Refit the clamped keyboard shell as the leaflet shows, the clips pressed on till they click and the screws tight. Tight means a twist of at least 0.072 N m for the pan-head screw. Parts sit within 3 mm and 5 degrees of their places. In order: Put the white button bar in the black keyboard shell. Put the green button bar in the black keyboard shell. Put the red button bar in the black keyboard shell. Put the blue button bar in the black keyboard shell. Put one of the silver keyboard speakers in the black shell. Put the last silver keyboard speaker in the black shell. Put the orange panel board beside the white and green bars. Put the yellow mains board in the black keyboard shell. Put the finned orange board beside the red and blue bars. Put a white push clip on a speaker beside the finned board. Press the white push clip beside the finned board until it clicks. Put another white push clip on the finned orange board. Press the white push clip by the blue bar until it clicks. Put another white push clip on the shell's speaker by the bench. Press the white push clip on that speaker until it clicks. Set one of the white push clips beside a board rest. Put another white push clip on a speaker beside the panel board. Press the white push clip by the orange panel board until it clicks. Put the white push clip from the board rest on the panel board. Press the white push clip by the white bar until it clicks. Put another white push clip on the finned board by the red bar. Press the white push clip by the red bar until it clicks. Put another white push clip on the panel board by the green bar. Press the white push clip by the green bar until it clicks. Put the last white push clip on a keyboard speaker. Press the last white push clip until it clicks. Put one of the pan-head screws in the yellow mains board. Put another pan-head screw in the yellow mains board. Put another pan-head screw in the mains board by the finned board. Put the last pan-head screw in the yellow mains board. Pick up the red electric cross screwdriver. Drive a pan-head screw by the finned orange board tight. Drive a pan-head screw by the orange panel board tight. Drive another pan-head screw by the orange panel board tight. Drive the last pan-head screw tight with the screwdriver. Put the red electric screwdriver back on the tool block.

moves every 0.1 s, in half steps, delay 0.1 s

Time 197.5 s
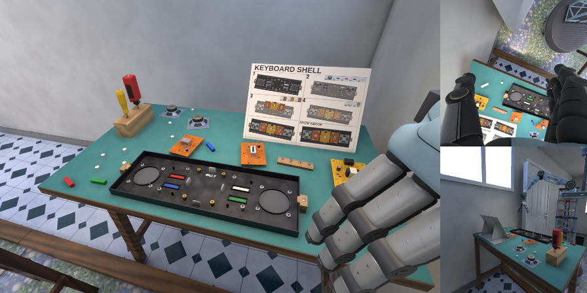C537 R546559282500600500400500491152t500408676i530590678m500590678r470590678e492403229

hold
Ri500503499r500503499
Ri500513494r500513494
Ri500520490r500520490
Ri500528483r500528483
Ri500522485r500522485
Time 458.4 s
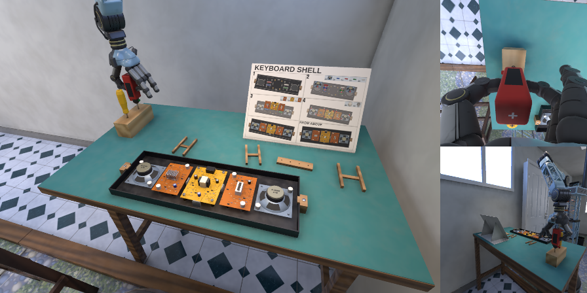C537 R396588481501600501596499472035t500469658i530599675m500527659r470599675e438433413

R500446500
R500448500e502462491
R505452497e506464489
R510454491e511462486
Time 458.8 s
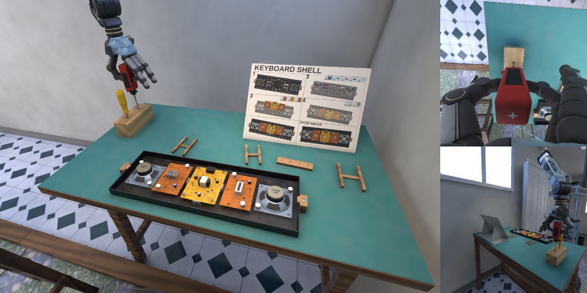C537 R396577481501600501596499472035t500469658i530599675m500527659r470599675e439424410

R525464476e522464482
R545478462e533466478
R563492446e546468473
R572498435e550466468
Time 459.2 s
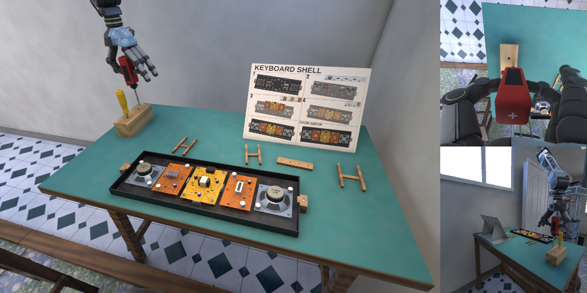C537 R403571474501600501596499472035t500469658i530599675m500527659r470599675e446416406

R575502425e549466466
R572502419e542462465
R564500413e537460465
R558500408e531460466
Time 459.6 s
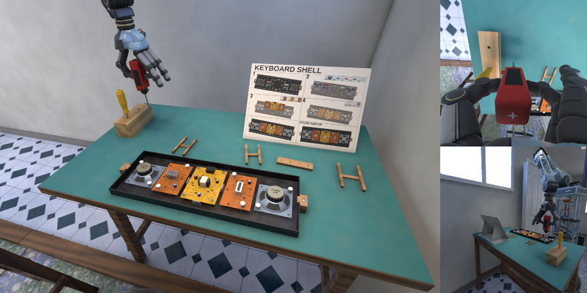C537 R419572458501600502596499472035t500469658i530599675m500527659r470599675e455408398

R552500406497500500500e521460468
R549498403
R543498401
R540500398
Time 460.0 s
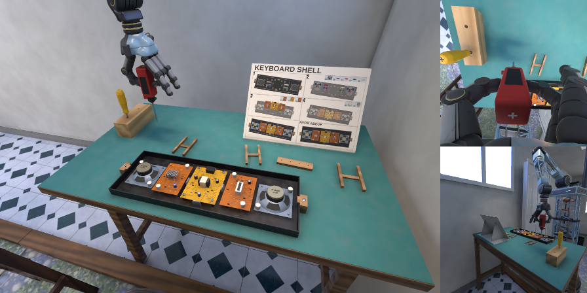C537 R430572437501600501596500472035t500469658i530599675m500527659r470599675e459399391

R537500399
R537498399e475464490
R532500412e460468501
R520500438e460480508
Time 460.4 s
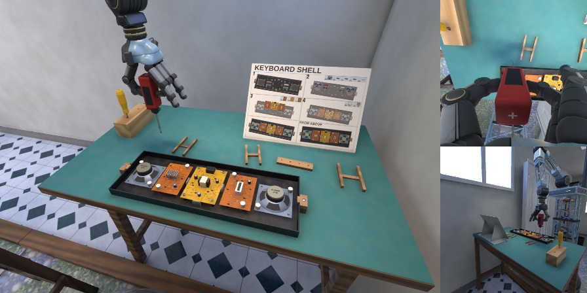C537 R439572415501600501596500472035t500469658i530599675m500527659r470599675e453391389

R514500457e464488509
R515500460e494496498
R514500457e532502483
R518502453e560506472
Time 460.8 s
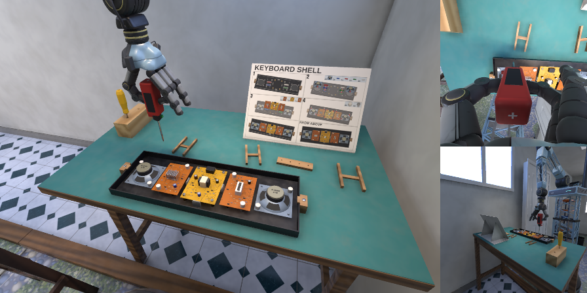C537 R442573406501600501596499472035t500469658i530599675m500527659r470599675e452389388

R524504440e572508463
R527504429e574508458
R532504417e575510453
R540508408499502502500e574512452
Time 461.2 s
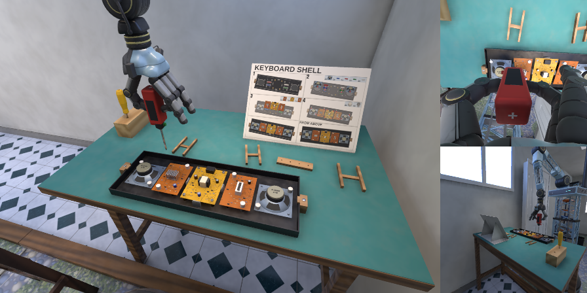C537 R448574392501600501596499472035t500469658i530599675m500527659r470599675e469391379

R545512405e573516449
R548514407e579522439
R544516412e582526433
R543518416e576528430
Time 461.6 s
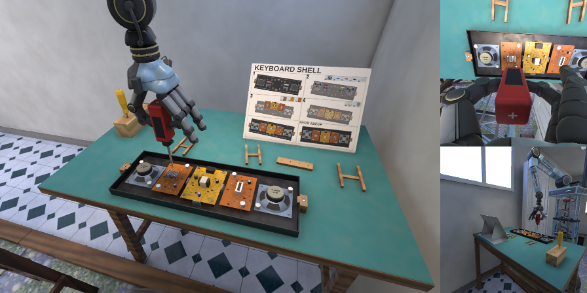C537 R458577372501600500596500471035t500469658i530599675m500527659r470599675e487396366

R536520434t500516492i500499500m500475488r500499500e560530443
R523522457e542530465
R511516478e523520485
R504508493i500498501r500498501e508510496
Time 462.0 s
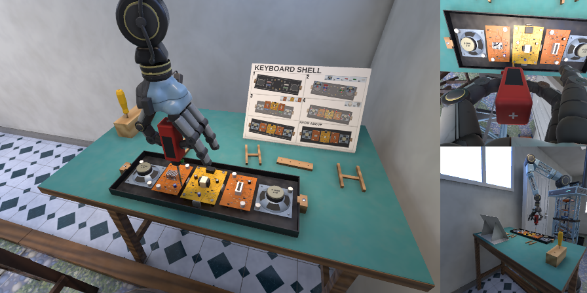C537 R464582359500600501596500471035t500469657i530598675m500528660r470598675e498402357

Re499502502
hold
hold
R500508500
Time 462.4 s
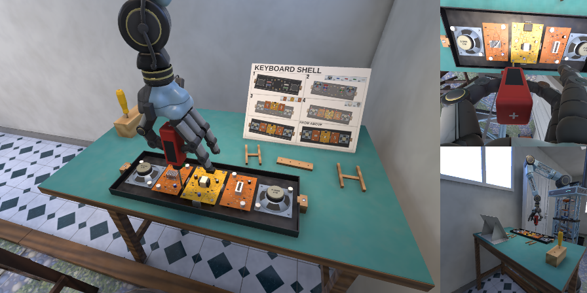C537 R465582359501600500596500471035t500469657i530596676m500528660r470596676e498402357

R500516500
R500516500
R500510500
R500508500
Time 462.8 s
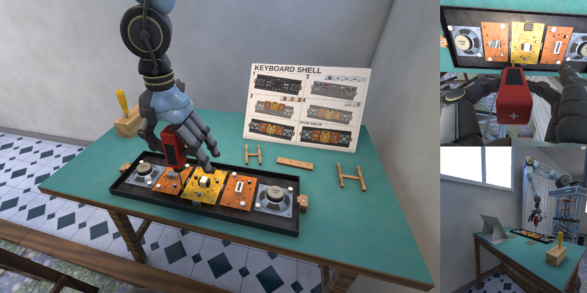C537 R465586359501600500596500471035t500469657i530596676m500528660r470596676e499406358

R500508500
R500508500
R500508500
R498508499
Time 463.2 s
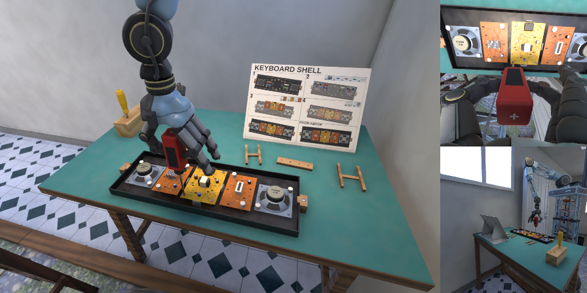C537 R465587359501600500596499471035t500470657i530596676m500528659r470596676e500408358

hold
hold
hold
R500508500
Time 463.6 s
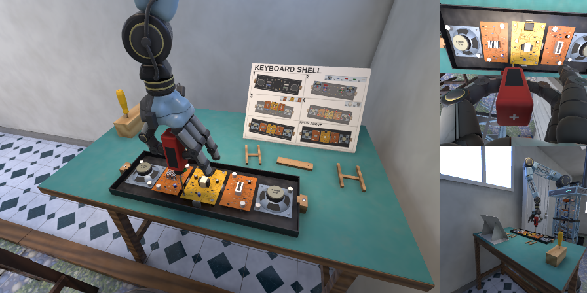C537 R465587359501600500596499471035t500469656i530596676m500528659r470596676e500408358

hold
hold
hold
hold
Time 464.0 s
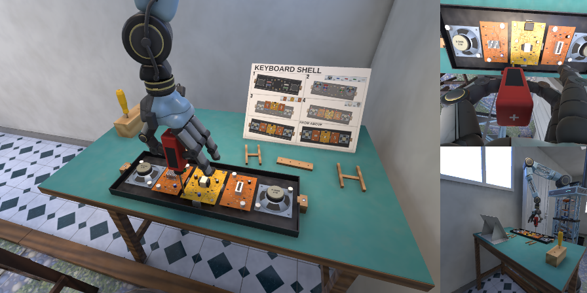C537 R465588359501600500596499471035t500469656i530596676m500528659r470596676e500408358

hold
hold
R499508502
hold
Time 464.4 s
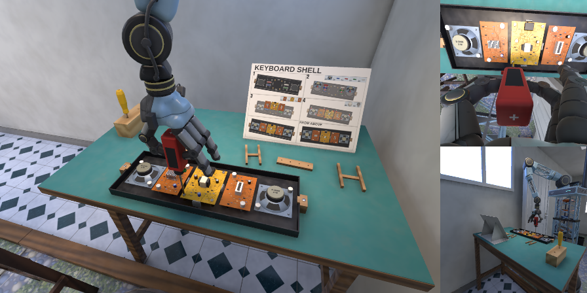C537 R465588359501600500596499471035t500469656i530596676m500528659r470596676e500408358

hold
hold
hold
hold
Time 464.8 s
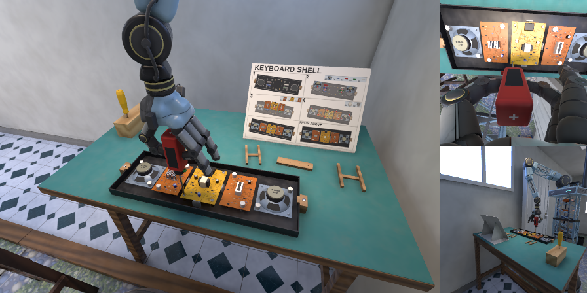C537 R465588359501600500596499471035t500469656i530596676m500528659r470596676e500409358

R500508500
hold
hold
hold
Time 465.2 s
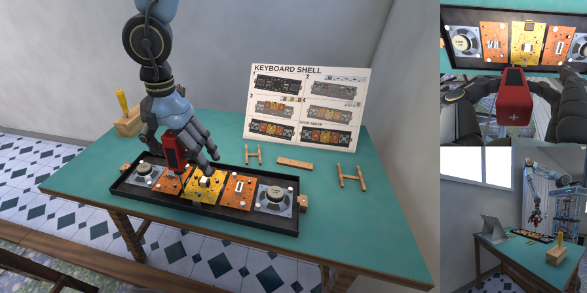C537 R465588359501600500596499471035t500469656i530596676m500528659r470596676e501409358

hold
hold
hold
hold
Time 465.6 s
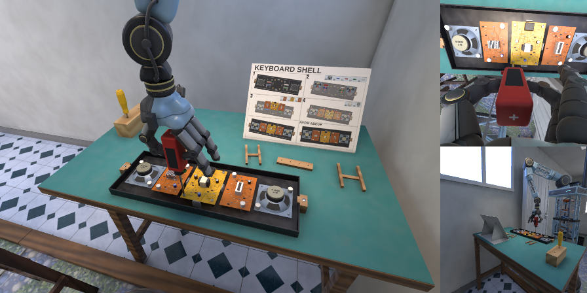C537 R465588359501600500596499471035t500469656i530596676m500528659r470596676e501409358

hold
R500506500
hold
hold
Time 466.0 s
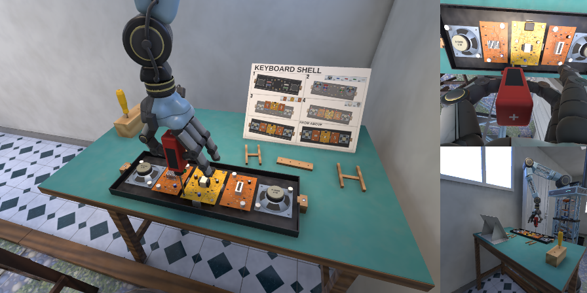C537 R465588359501600500596499471035t500469656i530596676m500528659r470596676e501409358

hold
hold
hold
hold
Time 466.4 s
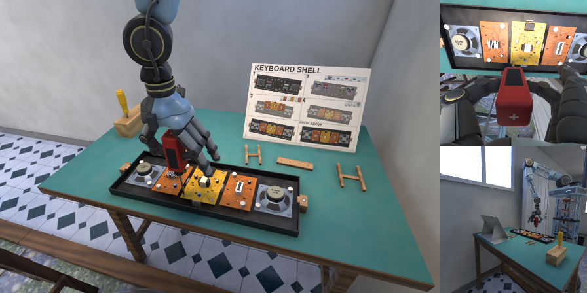C537 R465588359501600500596499472035t500469656i530596676m500528659r470596676e501409358

hold
hold
hold
R500502500500496500500
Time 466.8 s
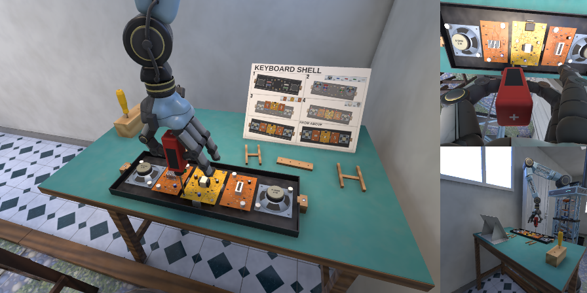C537 R465588359501600500596499473035t500469656i530596676m500528659r470596676e501409358

R500494500500492500500
R501480498500494500500
R505466497
R523452491500504500500
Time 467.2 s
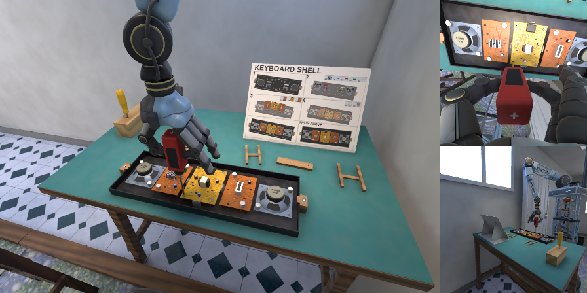C537 R465586359501600501597499478035t500469657i530596676m500528660r470596676e498404358

R544450487500506500500
R565462481500506500500
R573480478500506500500
R568502478500506500500
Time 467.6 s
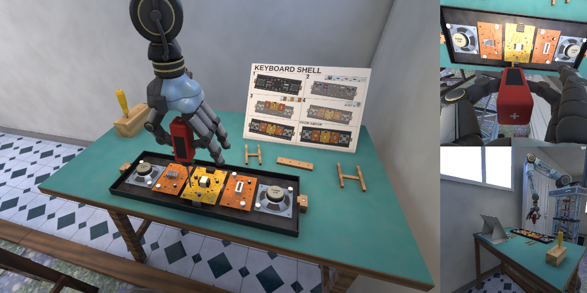C537 R476577356501600501597499474035t500469657i530596676m500528660r470596676e497394350

R554520482500504500500
R532530490
R513528497
R503518500
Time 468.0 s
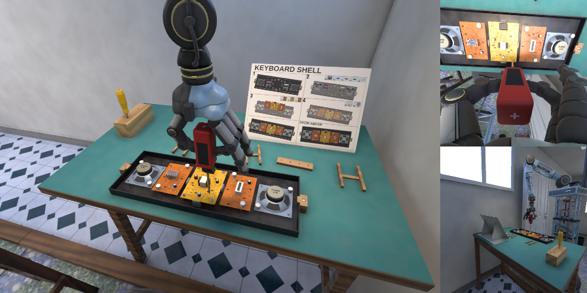C537 R486582353500600501596500472035t500469657i530596676m500528660r470596676e502399347

hold
hold
hold
R501504498
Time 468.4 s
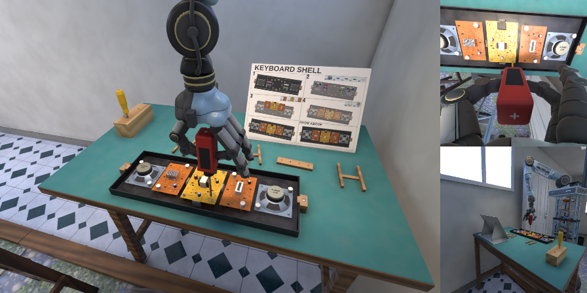C537 R486584353501600501596499472035t500469657i530596676m500528660r470596676e502400347

R503508500
R503510500
R502508501
R500508500
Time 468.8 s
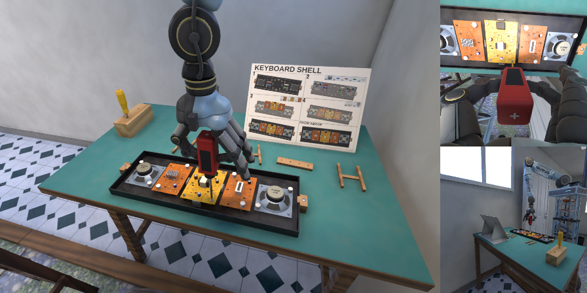C537 R486586353501600501596499472035t500469657i530596676m500528660r470596676e504402347

R500508500
R498508499
R498508499
R498508499
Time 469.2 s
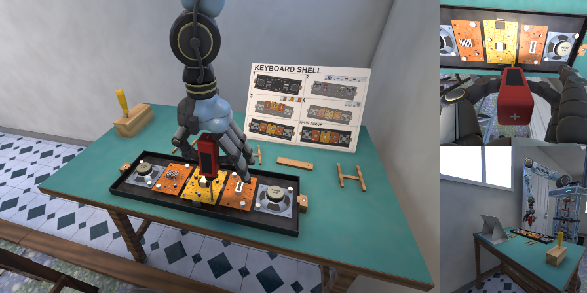C537 R486587353501600501596499472035t500469656i530596676m500528659r470596676e505404347

Rt500515495i500499500r500499500
hold
R500508500
hold
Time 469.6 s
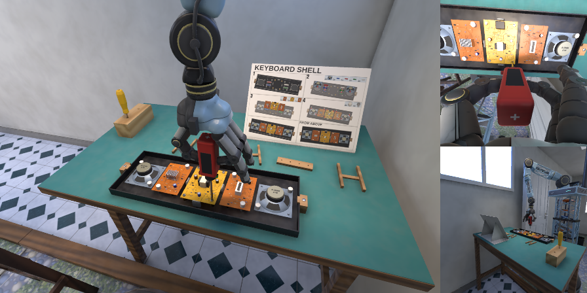C537 R486587353501600501596499472035t500469656i530595676m500528659r470595676e505404347

hold
hold
hold
hold
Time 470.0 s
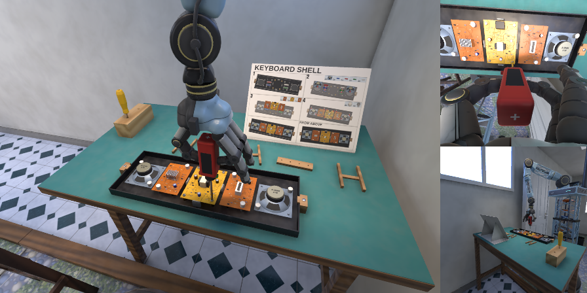C537 R487588353501600501596500472035t500469656i530595676m500528659r470595676e505404347

hold
R499508502
hold
R498508499
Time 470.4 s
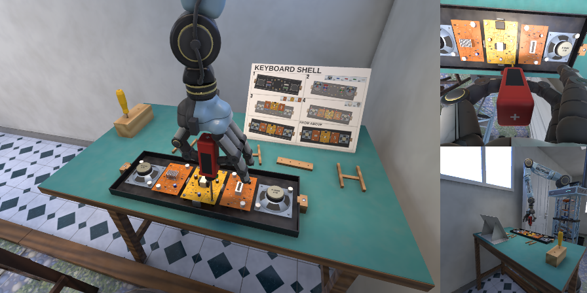C537 R486588353501600501596499472035t500469656i530595676m500528659r470595676e505404347

hold
R500508500
hold
hold
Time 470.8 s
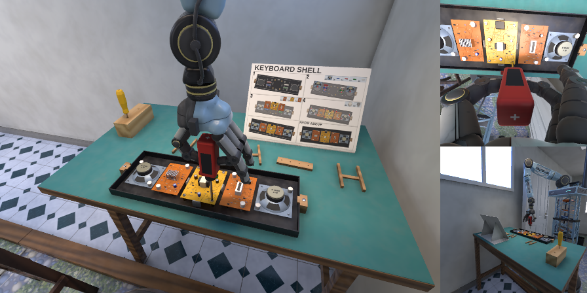C537 R487588353501600501596499472035t500469656i530595676m500528659r470595676e505404347

R498508499
hold
hold
R500508500
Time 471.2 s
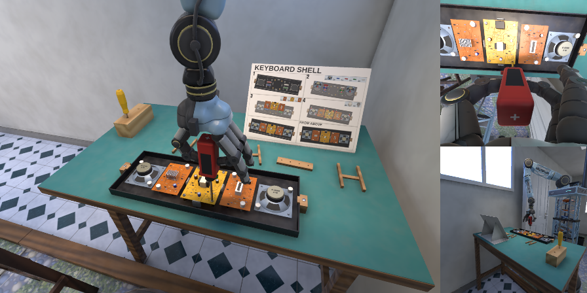C537 R486588353501600501596499472035t500469656i530595676m500528659r470595676e505405347

hold
hold
hold
R499508502
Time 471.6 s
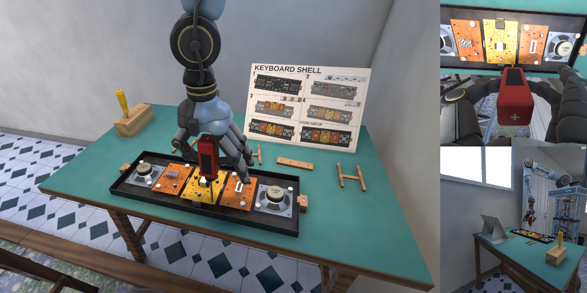C537 R486588353501600501596500472035t500469656i530595676m500528659r470595676e505405347

hold
hold
hold
hold
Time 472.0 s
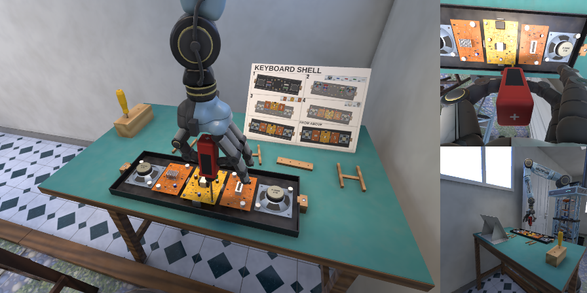C537 R486588353501600501596499472035t500469656i530595676m500528659r470595676e505405347

hold
hold
R500506500
hold
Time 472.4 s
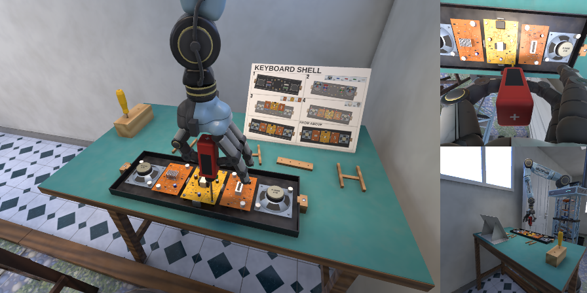C537 R486588353501600501596500473035t500469656i530595676m500528659r470595676e505405347

hold
hold
hold
R502502501500498500500
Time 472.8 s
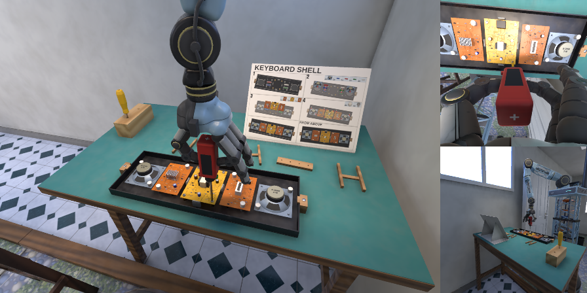C537 R486588353501600501596500473035t500469656i530595676m500528659r470595676e505405347

R502494501500492500500
R500476503
R501458511m500474486
R509444536
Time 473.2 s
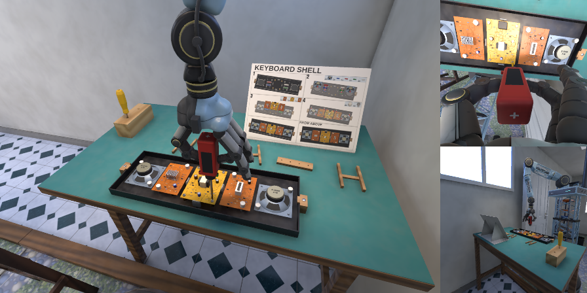C537 R487584354501600501597500477035t500469657i530595676m500528660r470595676e502400348

R519444562500504497500
R525460586500506497500
R526480597498508499500
R524504590498506499500
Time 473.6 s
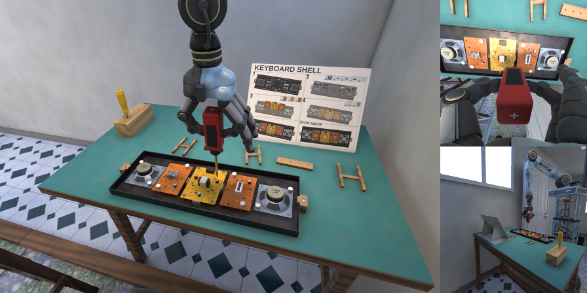C537 R491576370502600501596499473035t500469657i530595676m500528660r470595676e486391362

R518524575
R513538544500502497500
R507538519
R502522504
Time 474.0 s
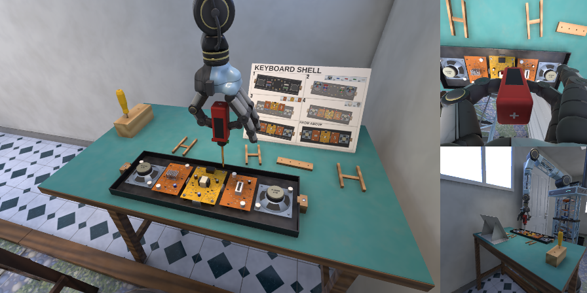C537 R494583382503600500596497471035t500469657i530595676m500528660r470595676e482398373

hold
R498498499
hold
hold
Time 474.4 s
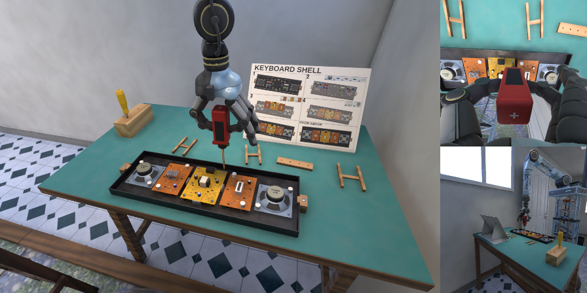C537 R494584382503600501596497471035t500469657i530595676m500528660r470595676e483399373

hold
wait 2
R500500500
hold
hold
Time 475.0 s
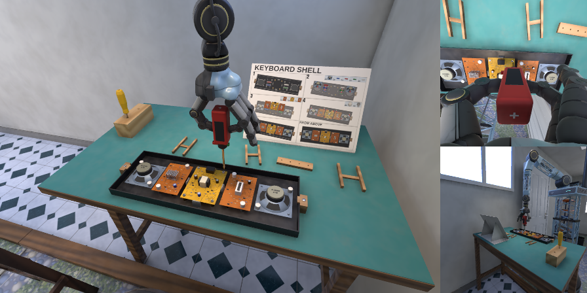C537 R494584382503600501596497471035t500469657i530595676m500528660r470595676e483400373

hold
R498502499
R496508499
R496510499
R498508499
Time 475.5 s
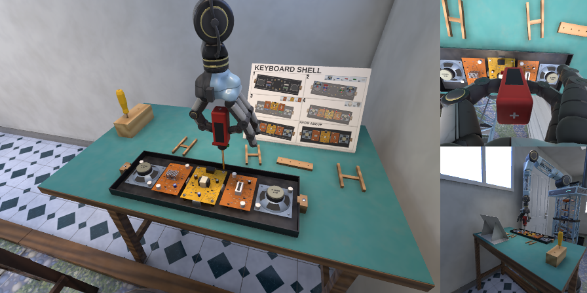C537 R494585382503600501596497471035t500469657i530595676m500528660r470595676e484401373

R500506500
R500508500
R500510500
R500508500
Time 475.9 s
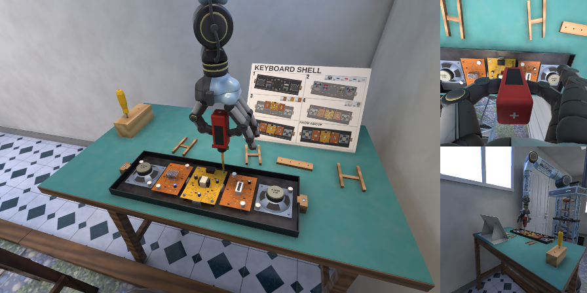C537 R494587382503600501596497471035t500469657i530595676m500528660r470595676e485403373

R500510500
hold
hold
hold
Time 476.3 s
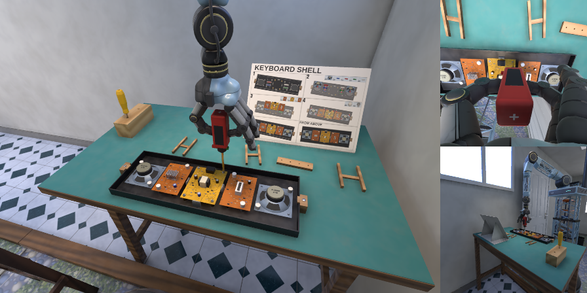C537 R494588382503600501596497471035t500469657i530595676m500528659r470595676e485403373

hold
hold
hold
R498508499
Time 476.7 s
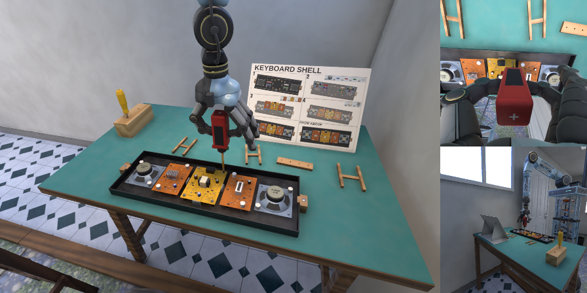C537 R494588382503600501596497471035t500469657i530595676m500527659r470595676e485403373

hold
hold
hold
R500508500
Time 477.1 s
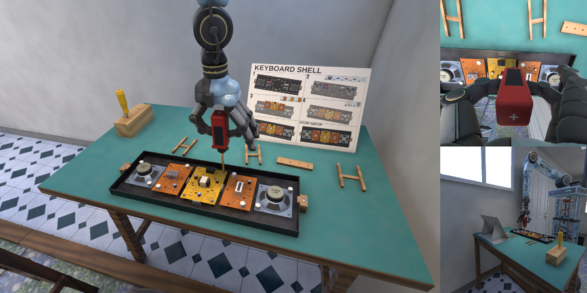C537 R494588382503600501596497471035t500469657i530595676m500527659r470595676e485403373

hold
R501508498
hold
R500508500
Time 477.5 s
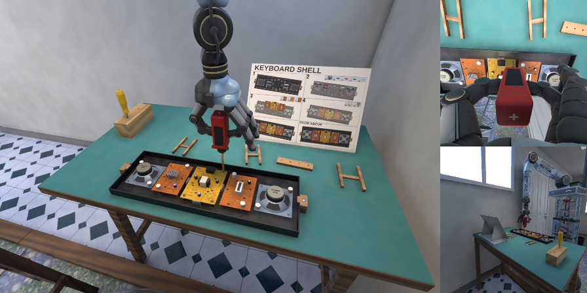C537 R494588382503600501596497471035t500469657i530595676m500527659r470595676e486403373

R500508500
hold
hold
R500508500
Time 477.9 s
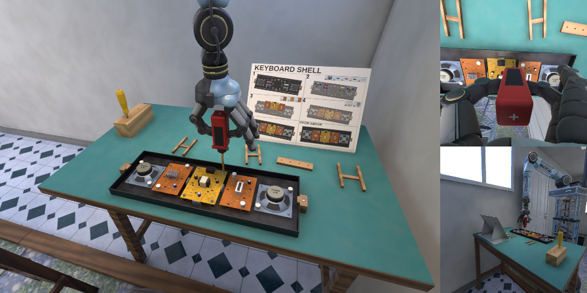C537 R494588382503600501596497471035t500469657i530595676m500527659r470595676e486404373

hold
R500508500
hold
hold
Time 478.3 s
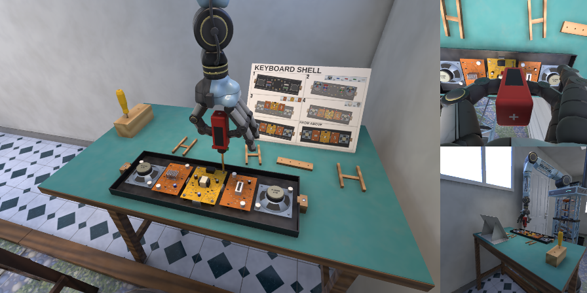C537 R494588382503600501596497471035t500469657i530595676m500527659r470595676e486404373

hold
hold
hold
hold
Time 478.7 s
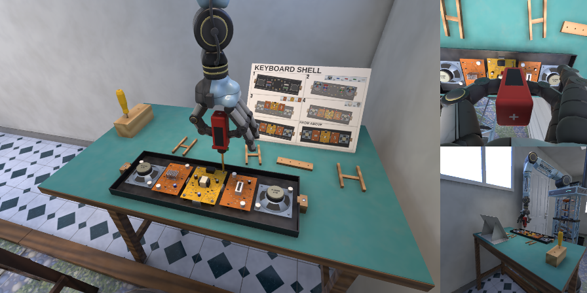C537 R494588382503600501596497471035t500469657i530595676m500527659r470595676e486404373

hold
hold
hold
hold
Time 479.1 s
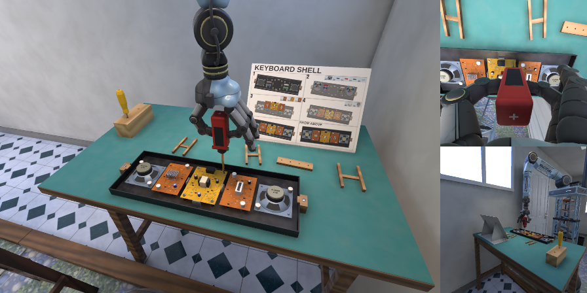C537 R494588382503600501596497471035t500469657i530595676m500527659r470595676e486404373

hold
hold
hold
hold
